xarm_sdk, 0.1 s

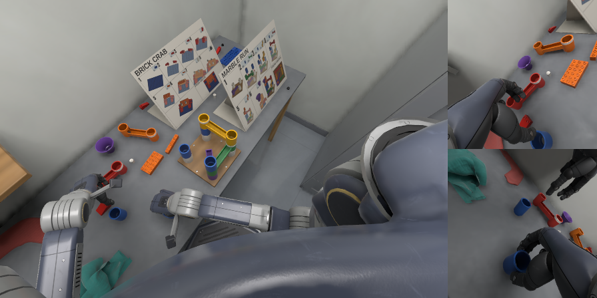R 262 138 51, 0 0 -100, 53 85 0, 38, tips 15 17 125, 23 71 126, 6 70 126, -10 40 66, -21 39 59. L 362 300 145, 0 0 -100, -95 -31 0, 60, tips 15 -9 125, 24 -84 126, 6 -84 125, -10 -40 66, -21 -39 59. Base. Camera 91 -18 785, 42 -14 -89, -31 -95 0
right.set_servo_cartesian([261.7, 137.8, 51.3, 179.9, -0.1, 147.8])
right.set_gripper_position(336)
right.move_thumb(15.3, 17.3, 124.7)
right.move_index(23.4, 70.7, 125.9)
right.move_middle(6.3, 69.7, 126.3)
right.move_ring(-9.8, 40.4, 65.7)
right.move_little(-21.5, 39.5, 59.3)
left.set_servo_cartesian([362.2, 300.0, 144.8, 179.8, 0.2, -72.1])
left.set_gripper_position(534)
left.move_thumb(15.2, -8.8, 124.6)
left.move_index(23.6, -84.2, 125.6)
left.move_middle(6.2, -84.0, 125.1)
left.move_ring(-9.7, -40.1, 66.0)
left.move_little(-21.2, -38.6, 59.2)
base.move(0.0, 0.0, 0.0)

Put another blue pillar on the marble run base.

right.set_servo_cartesian([262.1, 137.6, 58.8, 179.9, -0.1, 147.8])
right.set_gripper_position(209)
right.move_thumb(15.3, 19.7, 124.2)
right.move_index(23.3, 67.8, 125.8)
right.move_middle(6.3, 67.9, 124.7)
right.move_ring(-9.8, 40.3, 64.9)
right.move_little(-20.9, 39.5, 58.7)
left.set_servo_cartesian([364.3, 299.8, 144.6, 179.7, 0.2, -70.3])
left.move_thumb(15.3, -8.9, 124.7)
left.move_index(23.5, -84.7, 125.5)
left.move_ring(-9.8, -40.0, 66.0)
left.move_little(-20.7, -38.8, 58.3)
base.move(0.0, -0.1, 0.0)
